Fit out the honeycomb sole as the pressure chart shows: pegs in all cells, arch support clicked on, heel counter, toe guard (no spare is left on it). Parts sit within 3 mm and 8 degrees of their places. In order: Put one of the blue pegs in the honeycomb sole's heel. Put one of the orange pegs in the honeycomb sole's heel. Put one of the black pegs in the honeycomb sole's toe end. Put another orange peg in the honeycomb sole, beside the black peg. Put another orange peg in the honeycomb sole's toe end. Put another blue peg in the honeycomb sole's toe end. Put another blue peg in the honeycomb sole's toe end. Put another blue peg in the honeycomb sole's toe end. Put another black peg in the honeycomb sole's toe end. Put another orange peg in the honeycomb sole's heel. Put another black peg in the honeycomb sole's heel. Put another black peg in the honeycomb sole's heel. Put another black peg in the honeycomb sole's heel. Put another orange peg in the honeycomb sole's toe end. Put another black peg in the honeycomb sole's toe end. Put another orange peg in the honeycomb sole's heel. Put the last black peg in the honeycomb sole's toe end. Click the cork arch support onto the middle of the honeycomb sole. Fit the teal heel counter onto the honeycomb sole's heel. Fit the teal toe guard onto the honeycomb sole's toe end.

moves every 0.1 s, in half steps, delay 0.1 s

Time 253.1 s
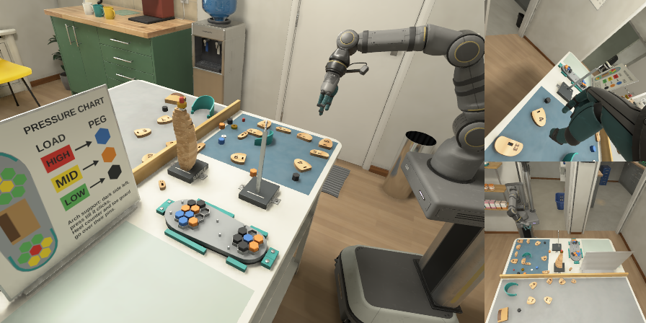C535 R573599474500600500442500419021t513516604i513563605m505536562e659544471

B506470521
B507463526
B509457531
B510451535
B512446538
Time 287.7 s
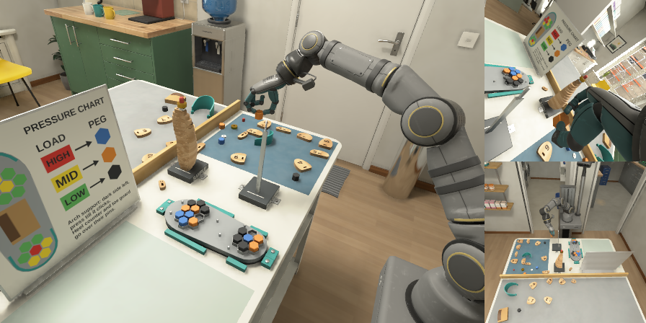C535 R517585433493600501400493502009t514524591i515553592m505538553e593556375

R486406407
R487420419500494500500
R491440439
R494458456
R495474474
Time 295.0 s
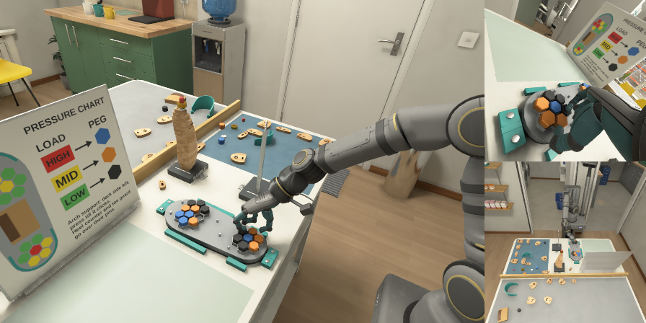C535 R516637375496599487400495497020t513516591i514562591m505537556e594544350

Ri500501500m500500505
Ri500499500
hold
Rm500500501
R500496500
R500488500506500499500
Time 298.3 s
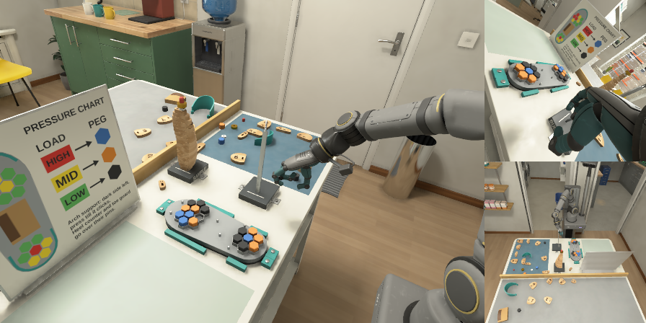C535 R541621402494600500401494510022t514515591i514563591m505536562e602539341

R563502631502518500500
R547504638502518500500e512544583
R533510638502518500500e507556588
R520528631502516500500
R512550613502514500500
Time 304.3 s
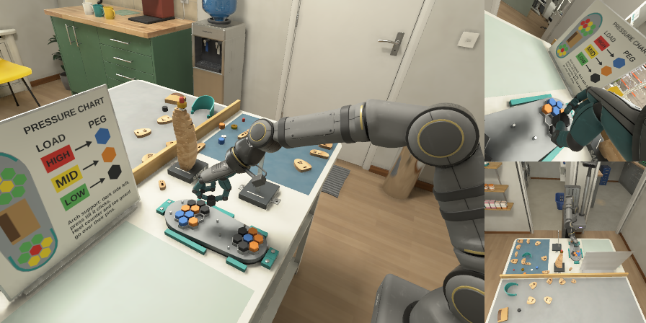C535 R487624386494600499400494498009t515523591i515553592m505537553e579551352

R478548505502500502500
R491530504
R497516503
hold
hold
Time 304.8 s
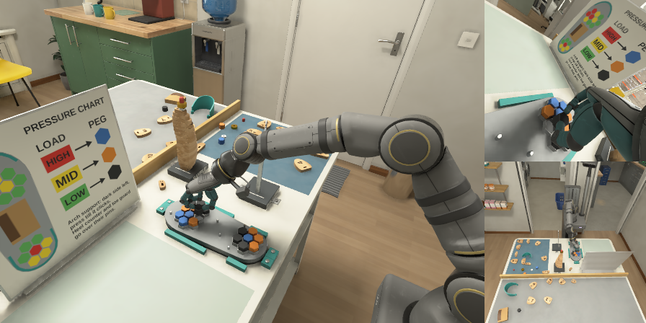C535 R481632387493600500400493497009t515523591i515553592m505537553e574557356

hold
hold
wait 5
R500506500497498497500
R500514500493496496500
R500518500
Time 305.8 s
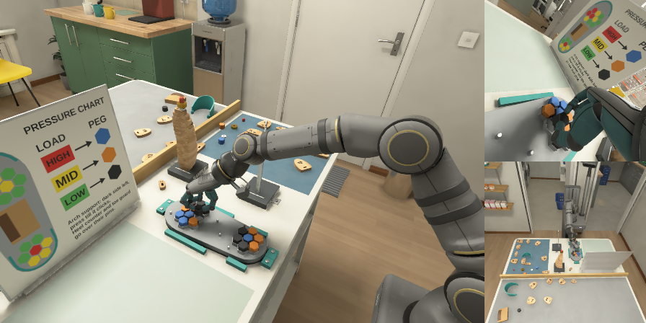C535 R481633387493600499400493497009t515523591i515553592m505537553e574558356

R500516500495498497500
R500512500
R500510500
R500508500
R502508500
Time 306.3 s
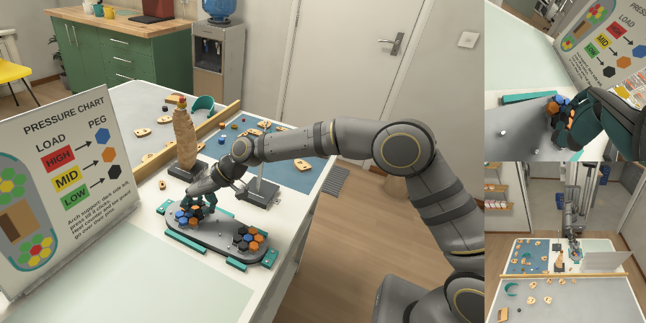C535 R481636387495600496400495496009t515523591i515553592m505537553e573560358

R502508500t498506497m500501499
R500508500
R500508502
hold
hold
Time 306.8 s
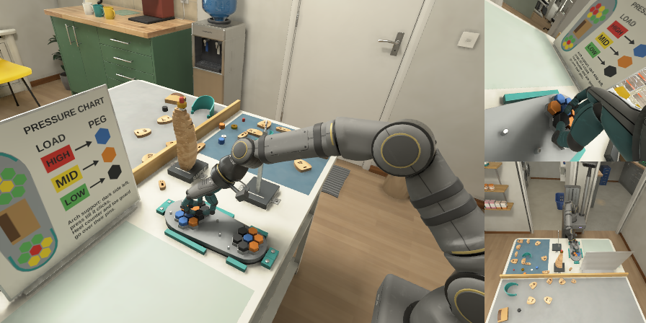C535 R482637386495600496400495496010t514523591i515553592m505538553e573560358

hold
hold
Rt500503499i501496499
Rt501500500i500499500
Rt500499500i500501500
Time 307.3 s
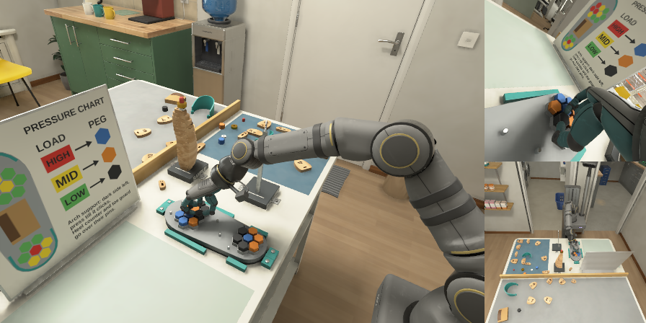C535 R482637387495600496400495496010t514523591i515553592m505538553e573561358

Rt500498500i500502500
Rt499497500i499503500
R500500500t499497500i499504500
Rt499494500i498510500m500499504
Ri499511500m500500505
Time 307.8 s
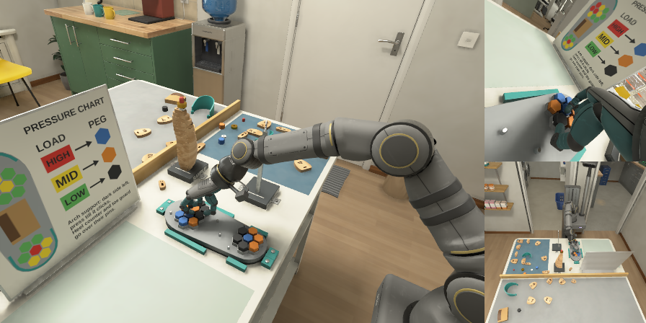C535 R482638387495600496400495496014t514520591i514556591m505538553e573561358

Ri499510500m500500505
Rt500499500i499506500m500500505
Rm500499504
Rm500499504
Ri500500501
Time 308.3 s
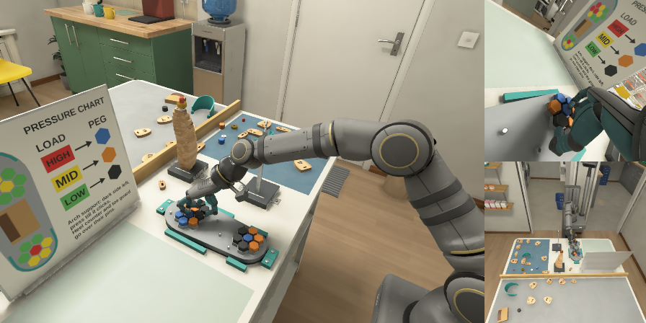C535 R482638387495600496400495496024t513516591i513567591m505537560e573561358

Ri500498501
R500494500
R500484500502500500500i500497501
R504470499506500501500i500497500
R515456499
R516456500506500499500
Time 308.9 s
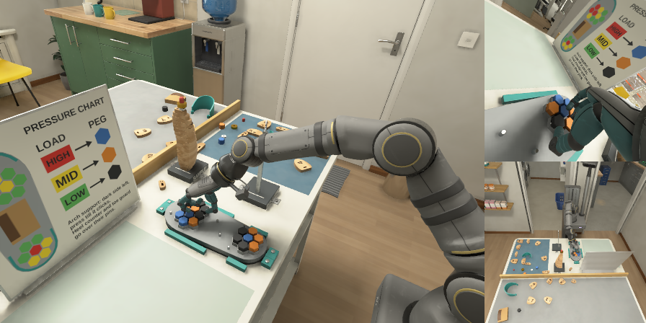C535 R482635387495600498400495496022t513516591i513564592m505537562e573560357

R514468501
hold
hold
R502498500500500500500
hold
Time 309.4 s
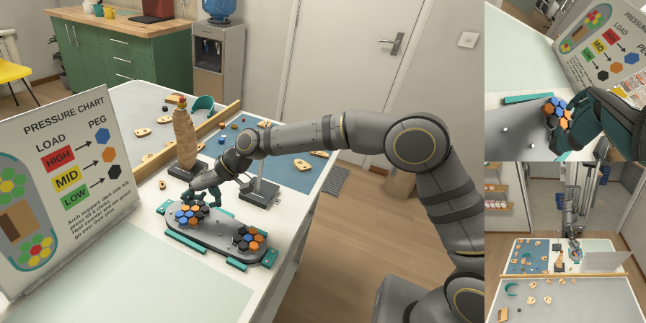C535 R484630387495600500400495496021t513516591i513563592m505537562e575556355

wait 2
R502484498
R509468496
R533454483500494500500
R559448466500490498500
R583458451500484498500
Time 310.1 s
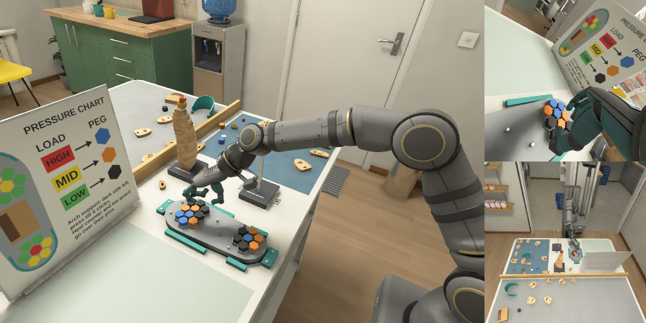C535 R486626385495600500400495495021t513516591i513563592m505537562e577554354

R599472442500482498500
R604486439499482496500
R601494441499482496500
R588500446499486496500
R574502455498490498500
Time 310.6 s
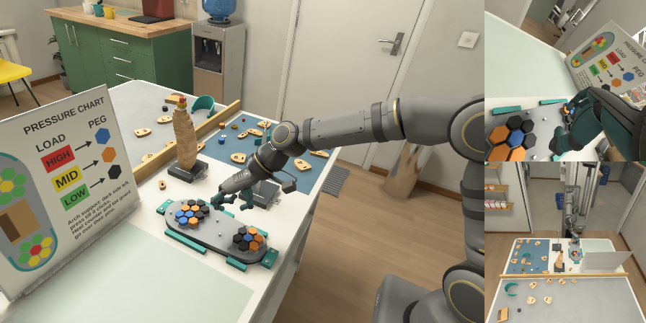C535 R505621374496600500401496484021t513516591i513563592m505537562e590543345

R556502468498494498500
R540500478
R523500487
hold
hold
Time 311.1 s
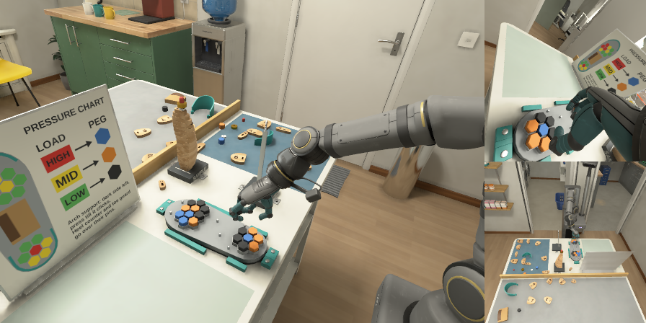C535 R514621369497600499402497480021t513516591i513563592m505537562e596538337

R502500500
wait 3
Rt501499503i500503505m500500504
Rt501492510i500511511m499501518
Rt501482513i502520512m498519535
Rt501477510i503521507m498546538
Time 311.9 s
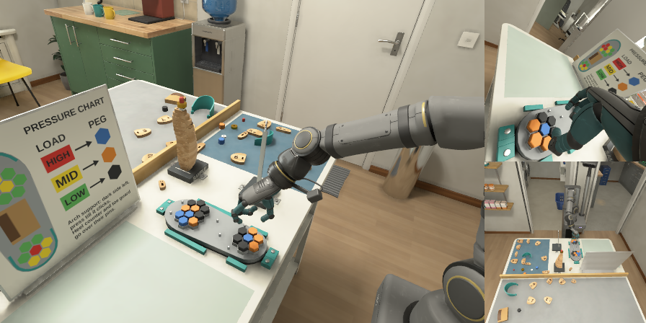C535 R514621368498600499402497480029t514512597i513571600m505536574e597538337

Ri504514502m499546525
Rt498491499m500535508
Rt498496499i502501500m500517500
Rm500508499
hold
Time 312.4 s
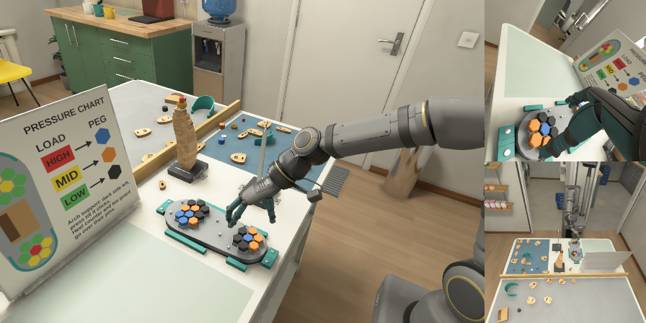C535 R514621368498600499402497480081t513490604i517588604m503588606e597538337

B500499500
B499496502
B498492504
B497488506
B497484507
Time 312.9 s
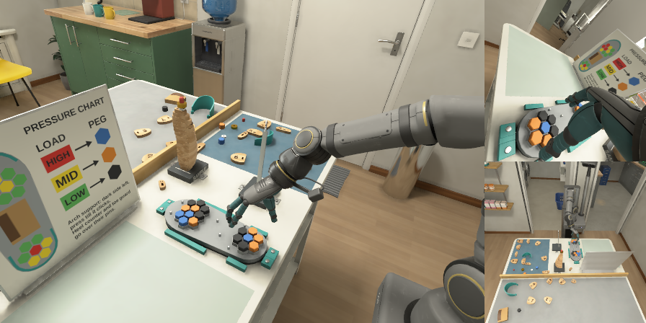C535 R515621369498600499402498480081t513490603i518589604m503590605e598538338

B496480509
B495476511
B494472513
B493468515
B493464517
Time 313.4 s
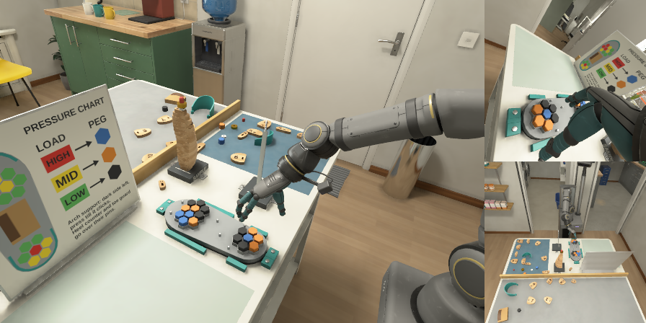C535 R521621375498600499403498476081t513490603i518589604m503590605e604538346

B492460519
B491456521
B490453522
B490450523
B490447525
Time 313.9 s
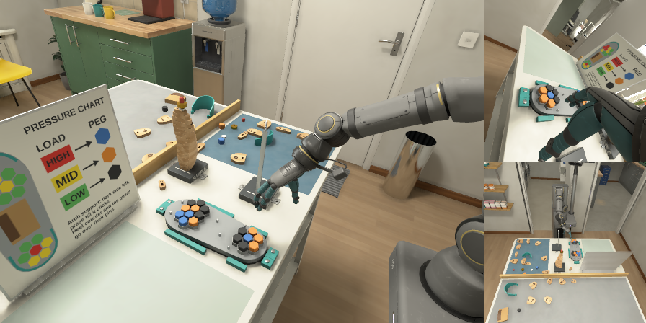C535 R532621385498600499405498469081t513490603i518589604m503590605e616538362

B489444526
B489441527
B488439529
B488436530
B487434531
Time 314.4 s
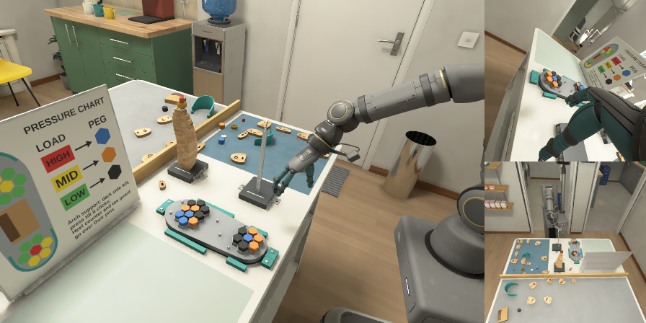C535 R544621401498600499409498459081t513490603i518589604m503590605e630538386

B487432532
B487431533
B487429533
B486427534
B486426534
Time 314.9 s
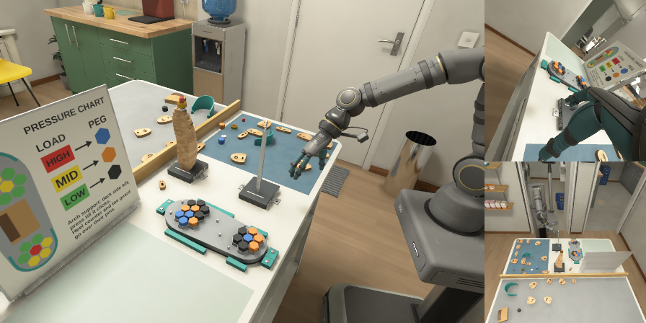C535 R556621421498600499414498448081t513490603i518589604m503590605e643538416

B486425535
B486425535
B486424535
B486424536
B485424536
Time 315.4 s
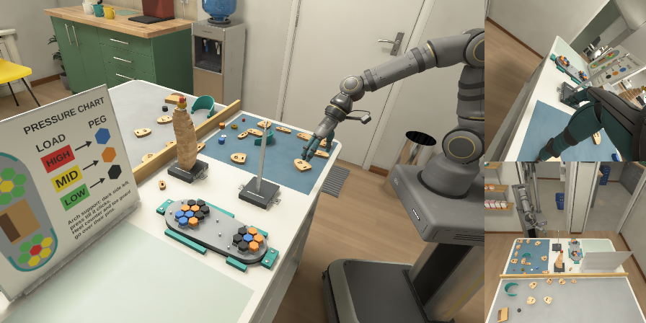C535 R567621445498600498422498438081t513490603i518589604m503590605e654538451

B485425535
B486425535
B487426535
B486427534
B486428533
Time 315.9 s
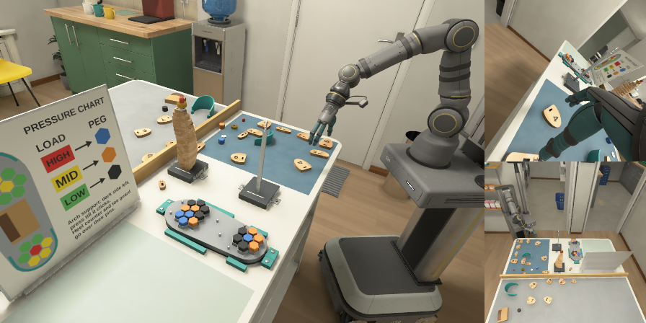C535 R575621469498600498431497428081t513490603i518589604m503590605e660538486

B487429533
B487431532
B487433531
B487435531
B488438530
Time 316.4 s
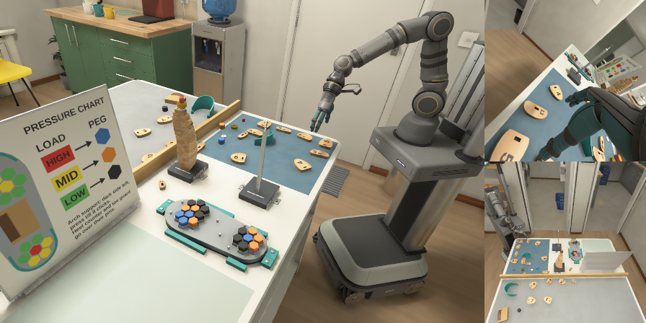C535 R580621493499600498440497420081t513490603i518589604m503590605e662538520

B489440528
B489443526
B489445525
B490449524
B491452523
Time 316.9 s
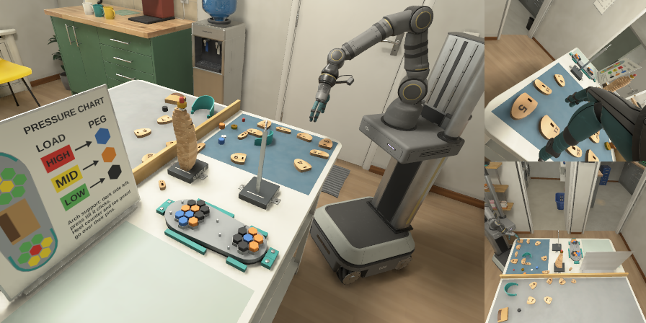C535 R581621512499600498448497414081t513490603i518589604m503590605e660538549

B491455521
B491458519
B492462518
B493466516
B494470514
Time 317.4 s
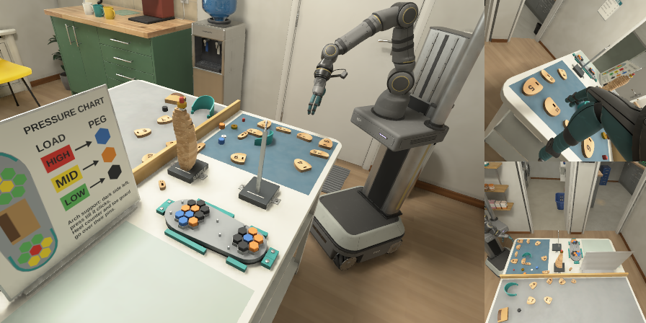C535 R581621527499600498455497411081t513490603i518589604m503590605e657538570

B495474512
B495478511
B496482509
B497486507
B498490504
